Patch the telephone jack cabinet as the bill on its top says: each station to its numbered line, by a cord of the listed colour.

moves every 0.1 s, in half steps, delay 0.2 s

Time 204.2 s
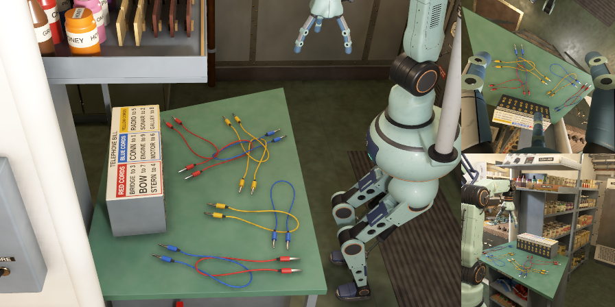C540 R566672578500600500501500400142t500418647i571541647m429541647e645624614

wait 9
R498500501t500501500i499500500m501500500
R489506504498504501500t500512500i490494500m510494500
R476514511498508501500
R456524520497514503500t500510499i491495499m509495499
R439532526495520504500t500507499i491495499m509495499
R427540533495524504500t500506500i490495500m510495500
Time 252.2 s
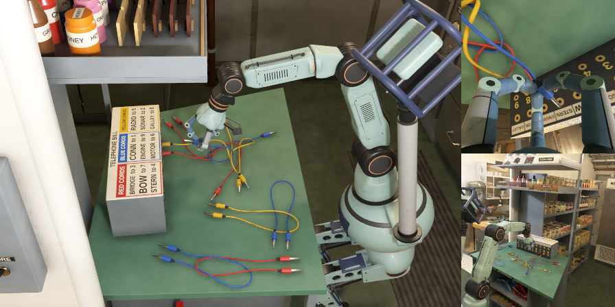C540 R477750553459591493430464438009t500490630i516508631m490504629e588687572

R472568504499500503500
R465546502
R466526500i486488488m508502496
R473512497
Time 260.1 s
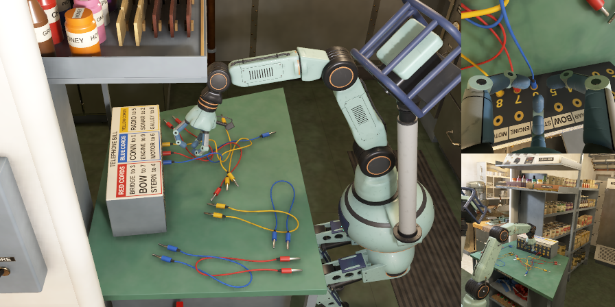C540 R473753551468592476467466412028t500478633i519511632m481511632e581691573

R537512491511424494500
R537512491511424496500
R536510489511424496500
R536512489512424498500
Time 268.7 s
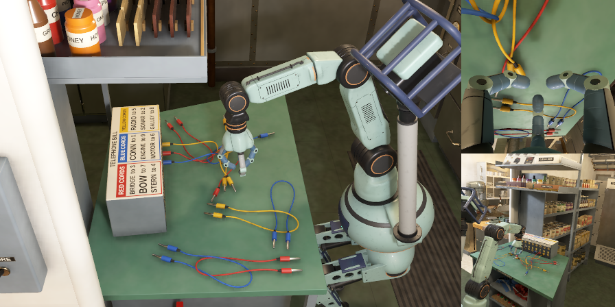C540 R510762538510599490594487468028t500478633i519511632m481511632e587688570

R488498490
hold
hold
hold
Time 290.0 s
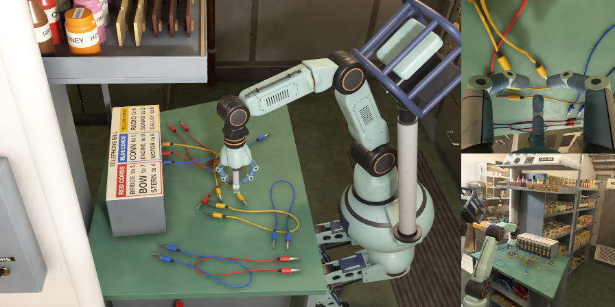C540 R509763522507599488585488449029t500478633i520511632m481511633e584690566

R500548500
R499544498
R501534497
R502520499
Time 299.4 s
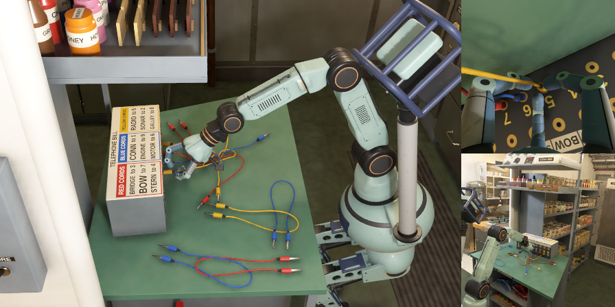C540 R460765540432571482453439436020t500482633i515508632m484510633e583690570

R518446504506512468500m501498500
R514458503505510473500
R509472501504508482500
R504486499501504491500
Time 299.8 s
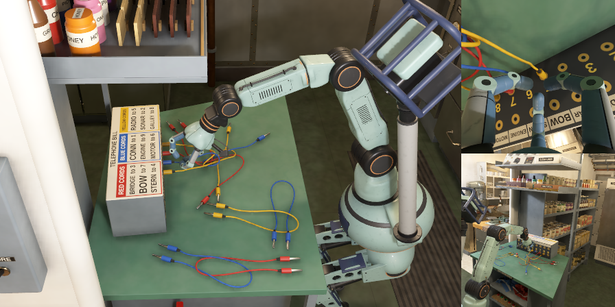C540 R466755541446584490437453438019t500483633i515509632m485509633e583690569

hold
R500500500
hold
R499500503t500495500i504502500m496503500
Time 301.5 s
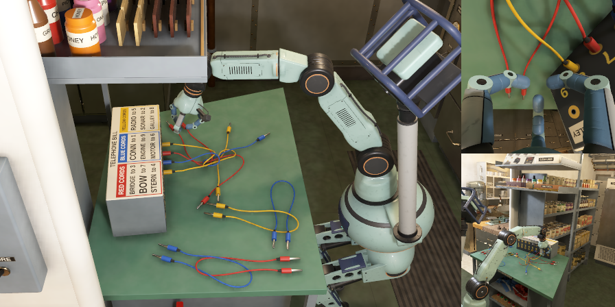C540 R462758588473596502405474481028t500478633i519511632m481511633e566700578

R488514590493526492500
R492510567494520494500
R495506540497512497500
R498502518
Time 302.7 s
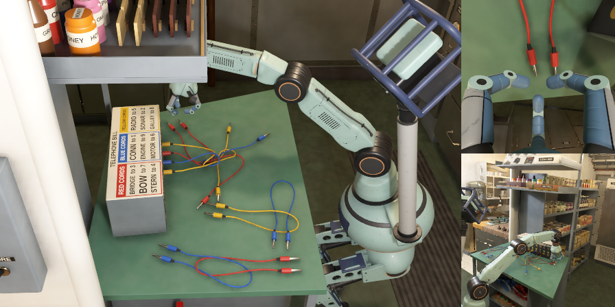C540 R459763614482598500402483511028t500478633i519511632m481511633e553715591

R519500476500522500500
R515500482500518500500
R509500490
hold
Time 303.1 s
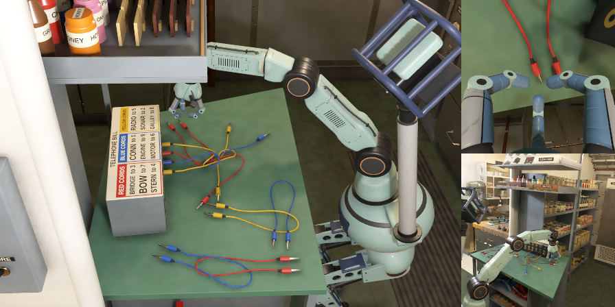C540 R463763609483598503405483527028t500478633i519511632m481511633e558708587

hold
R499510498
R499524498500502500500
R499538498
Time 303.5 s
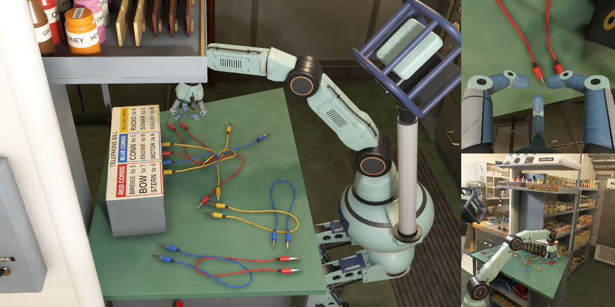C540 R464763608483599503406483531028t500478633i519511632m481511633e559707586

R499546498500502500500
R501544497
R502534499
R500518500
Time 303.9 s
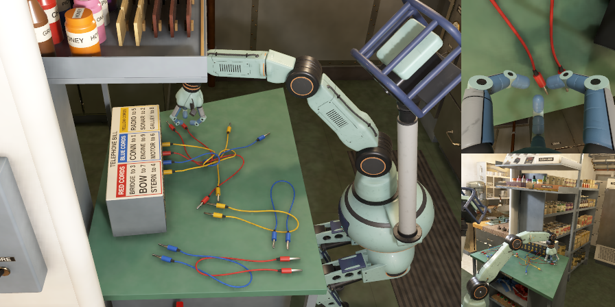C540 R464770607483599503407483532028t500478633i519511632m481511633e559707586

R500510500
hold
Rt500499501
hold
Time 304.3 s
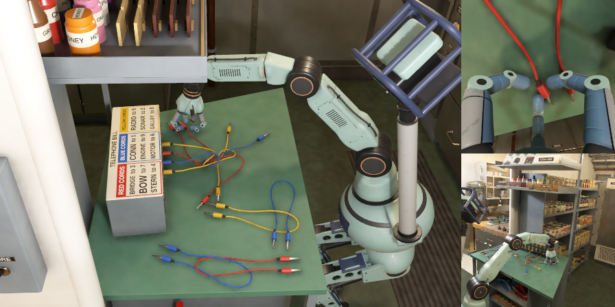C540 R464775607483599504407483532028t500479632i519511632m481511633e559707586

Rt500498501
R498504501t500504501i496498500m504497500
hold
Ri496498500m504497500
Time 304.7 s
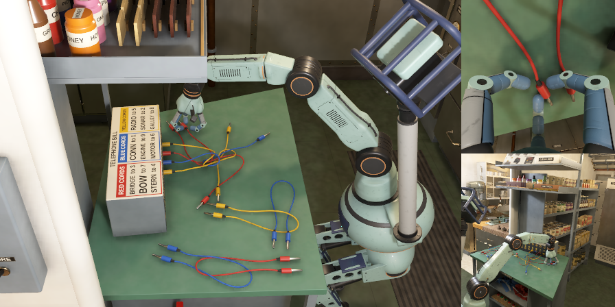C540 R464775607483599503407483532027t500479632i519511632m481511633e559707586

R500504500t500503501i496498500m505497500
Rt500503501i501500500m505498500
Ri501500500m501500500
Rt500503501m500501499
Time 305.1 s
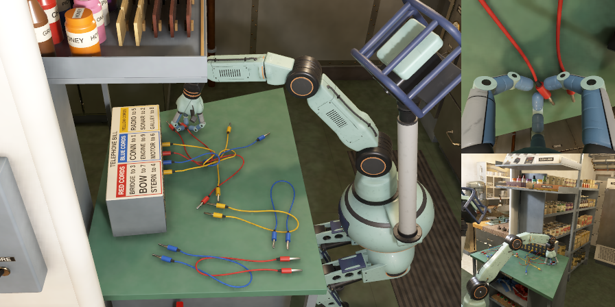C540 R464775607483599503407483532018t500484632i515509633m485508633e559707586

Rt500503501
Rt500503501
Rt500499501i499500500m501500500
Rt500503497i492496495m507496495
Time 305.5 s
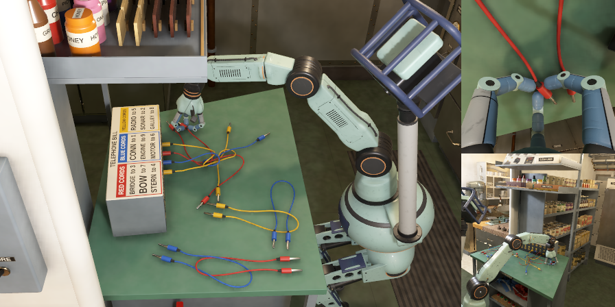C540 R464775607483599503407483532015t500488632i516509633m486508633e559707586

Rt500507494i486492490m513492490
Rt500511492i482490486m517491487
R500498500i483490488
R501484497
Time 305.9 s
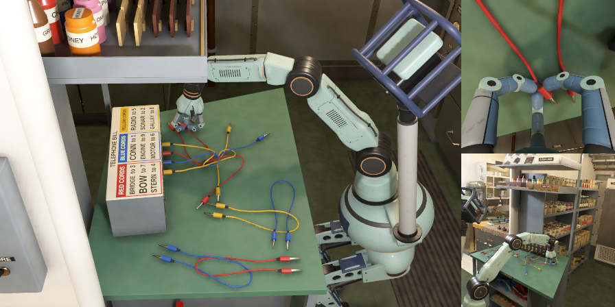C540 R464776607483599503407483532009t500491630i514509631m489503630e559707586

R506464494502496499500t500509495m514497491
R521444482503490497500
R536428470502482495500
R550420456504476494500t500509494i484487488
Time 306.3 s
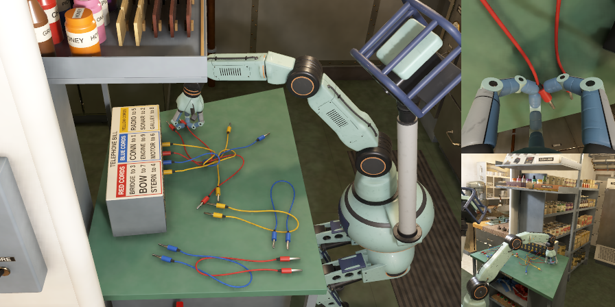C540 R464772606483599504407483531006t500493629i513510631m491500629e560706585

R558424449506472494500
R557432441508470493500
R551442435507470495500t500510493m515497489
R541460419505470496500
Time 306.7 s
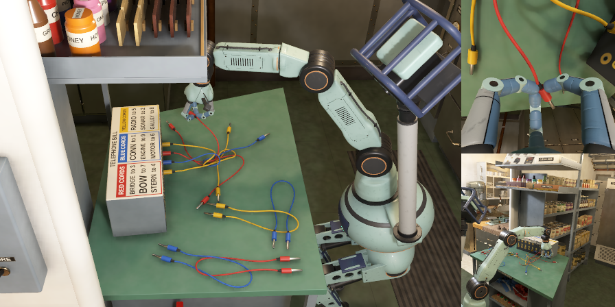C540 R475756598486599505402486514006t500493630i513510631m491500630e570698581

R529478404501470497500
R519492393499468498500
R518498389499470498500
R517500388499470498500
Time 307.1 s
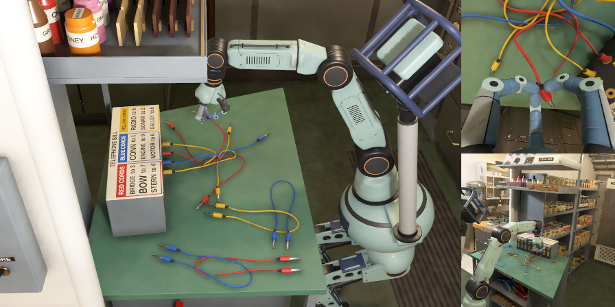C540 R484746581487599506401488491006t500493630i513510631m491500630e579691575

R515502388498470501500
R504500392499468504500
R492500395500468511500
R474508403500468517500
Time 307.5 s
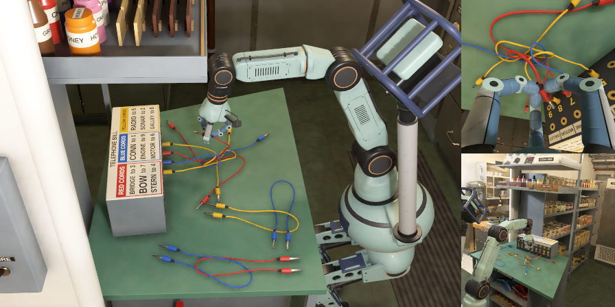C540 R488746556486599503406488468006t500493630i513510631m491500630e582690570

R463518420499468522500
R461544446499476520500
R466570472497486514500
R470582494
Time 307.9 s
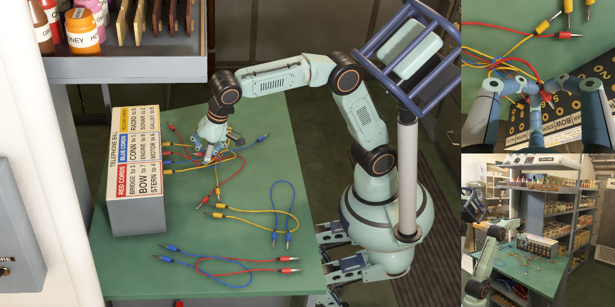C540 R484748535475597500419478446006t500493630i513510631m491500630e581691566

R470582506499498503500
R466560506
R460538502
R467518497
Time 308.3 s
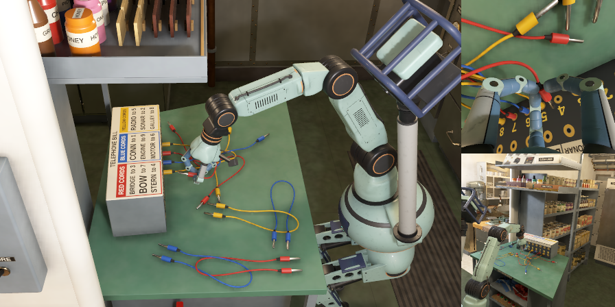C540 R477764531469595497424473441006t500493630i513510631m491500630e577693564

R478508497
hold
hold
R500500500
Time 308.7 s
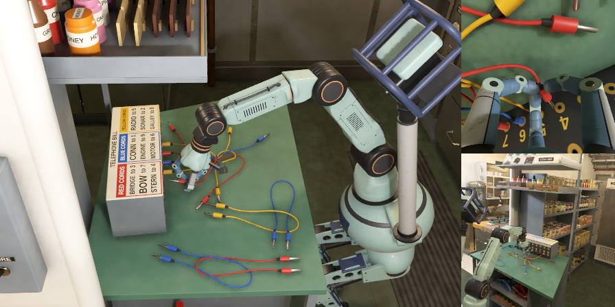C540 R470770531469595497424473441006t500493630i513510631m491500630e571698562

hold
R498502501500498500500
R498504501499490498500
R496506499501484496500
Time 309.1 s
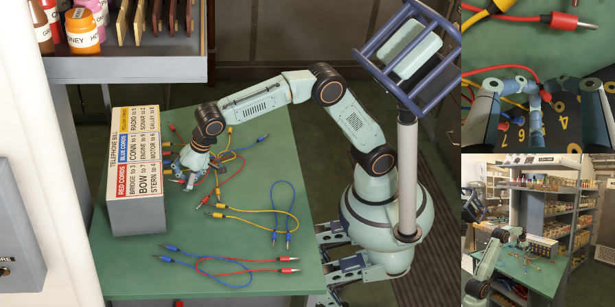C540 R469770531469595496424473441006t500493630i513510631m491500630e570698562

R491504499501488497500
R489500498
R489498498
R487498498
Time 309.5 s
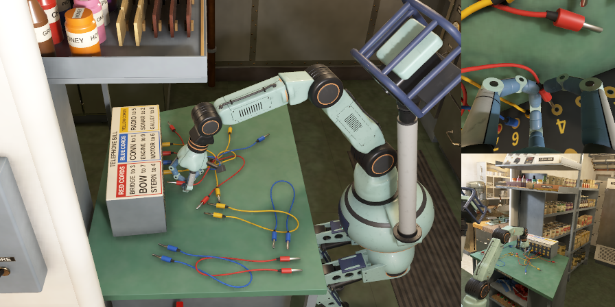C540 R468771531471595494429474435006t500493630i513510631m491500630e568699562

R487498498
R489498498
hold
hold
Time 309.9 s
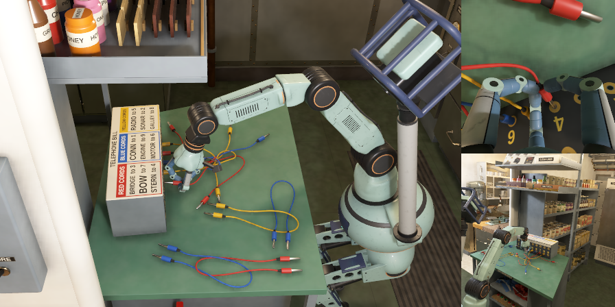C540 R465770530471595494429474435006t500493630i513510631m491500630e566701562

hold
R497496499
R496494499499500503500
R494492500498500511500
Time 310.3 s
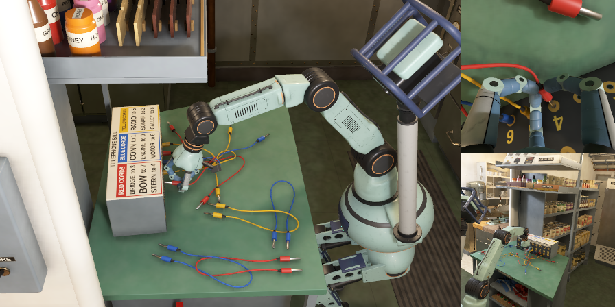C540 R465770530471595494429474435006t500493630i513510631m491500630e566702561

R491488499497500520500
R489490498495500527500
R487496498494500532500
R487500498493500534500
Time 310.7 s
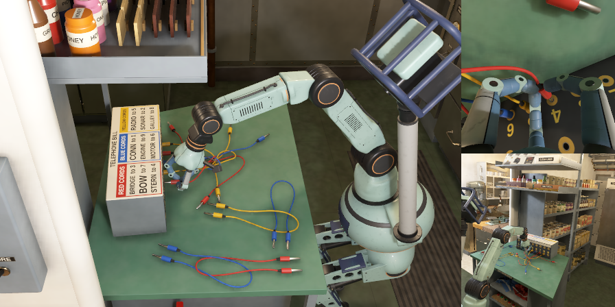C540 R464768530461592492432466435006t500492630i513510632m491499630e569699562

R487502498493500534500
R487500498493500534500i482488487
R485500499494500530500
R485500499496500518500
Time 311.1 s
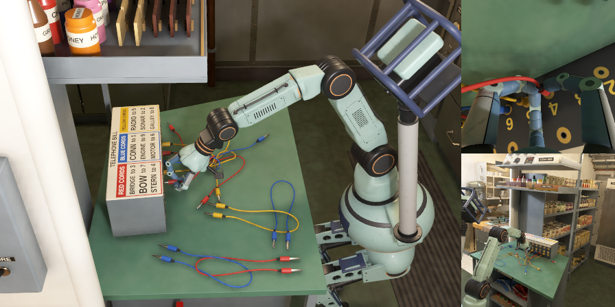C540 R461767529438577488445445437006t500492630i513510632m491499630e578693566

hold
hold
hold
hold
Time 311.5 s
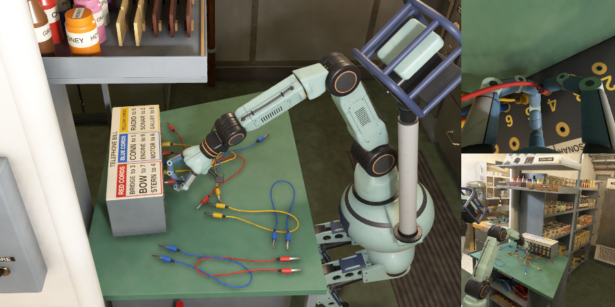C540 R461767529432572486449440438006t500492630i513510632m492499629e580692566

R480500499499500503500
R473500497498500505500
R469500496
R473498497499500504500
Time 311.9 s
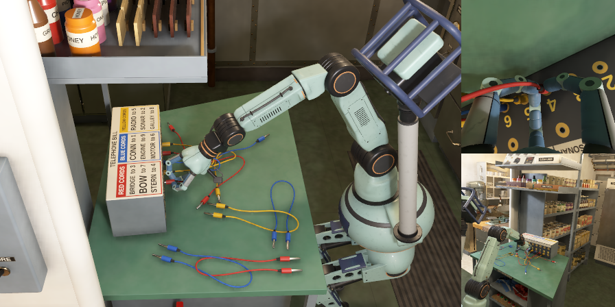C540 R459767529431571486450439438006t500493630i513510632m492499629e579692566

R476498498
hold
hold
R487500500t500512494i482489487m514498490
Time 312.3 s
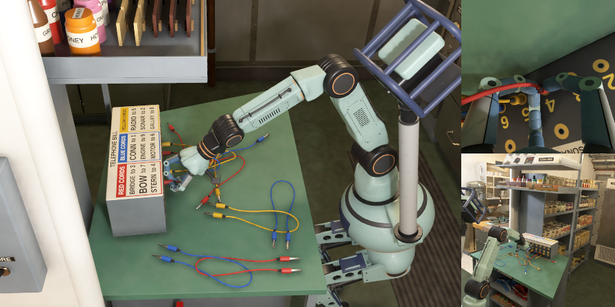C540 R458767528430570485451438438007t500491629i514509631m491498629e578693566

R494500500t500507497i486491491m509500494
R496500501t500499501i494496497m501505500
R496500501t500493503i501499501m494509503
R503500503t500491503m493510504
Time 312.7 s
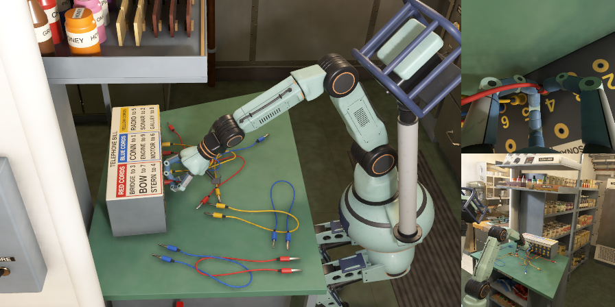C540 R458767529430569485451438438007t500491630i513509632m491498629e578692566

R510500503t500492503i501499501m493511504
R518496504499502498500t500497501m495508503
R523486504500502494500m497507502
R525468504503504484500m500501500
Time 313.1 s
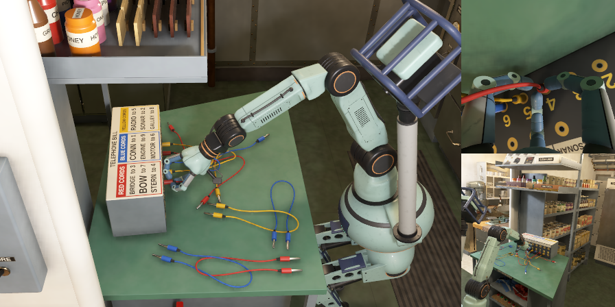C540 R459767529430569485451438439019t500483633i516509633m485508633e579692566

R525454504506504475500i499500499m502498499
R524446502506506470500
R522444501504506469500
R517454500503504473500
